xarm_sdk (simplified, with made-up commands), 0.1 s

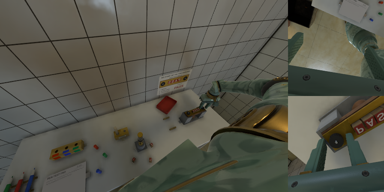R 259 -679 897, 1 1 -100, 53 85 1, 36. L 341 457 1450, 0 0 -100, 0 -100 0, 110. Base. Head -31 45. Camera 103 -43 1489, 60 -37 -71, -52 -85 0
right.set_servo_cartesian([258.5, -678.7, 896.9, 179.5, 0.2, 148.3])
right.set_gripper_position(275)
left.set_servo_cartesian([341.1, 456.6, 1450.0, 179.9, 0.3, 0.0])
left.set_gripper_position(850)
base.move(0.0, 0.0, 0.0)
head.move(-31.4, 45.3)

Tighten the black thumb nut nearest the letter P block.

right.set_servo_cartesian([258.0, -678.0, 892.3, 179.6, 0.3, 148.3])
left.set_servo_cartesian([340.9, 456.8, 1450.0, 179.9, 0.3, 0.0])
